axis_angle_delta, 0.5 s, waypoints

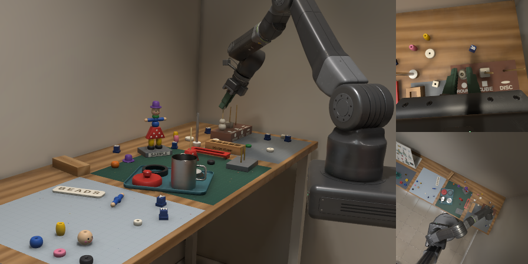R 500 -581 136, 47 -16 -87, -32 -95 0, 16. Base. Camera 222 1256 458, 20 -95 -23, -98 -21 4

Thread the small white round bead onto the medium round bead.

position: 0.0 0.0 -3.4; gripper: 1.4
base: 0.0 0.0 0.0
